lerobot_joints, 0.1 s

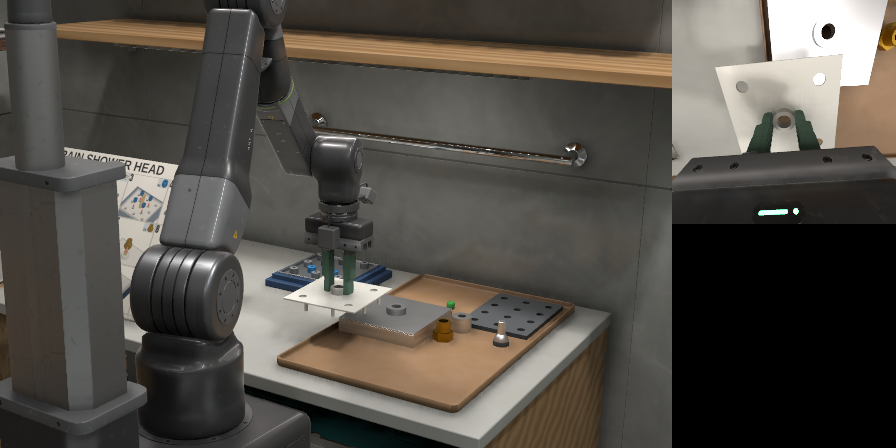R joints -15 35 98 0 47 12, 501 47 99, 0 -1 -100, 5 -100 1, 27. Torso joints 476. Base. Camera -892 -849 677, 81 52 -27, 55 -84 1
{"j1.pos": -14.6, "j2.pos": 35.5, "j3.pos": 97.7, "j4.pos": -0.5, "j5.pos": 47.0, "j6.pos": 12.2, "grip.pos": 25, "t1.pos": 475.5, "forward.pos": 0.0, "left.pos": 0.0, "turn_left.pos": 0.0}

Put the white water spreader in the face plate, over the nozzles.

{"j1.pos": -16.9, "j2.pos": 38.5, "j3.pos": 88.9, "j4.pos": -0.2, "j5.pos": 52.5, "j6.pos": 14.3, "grip.pos": 0, "t1.pos": 475.5, "forward.pos": 0.0, "left.pos": 0.0, "turn_left.pos": 0.0}
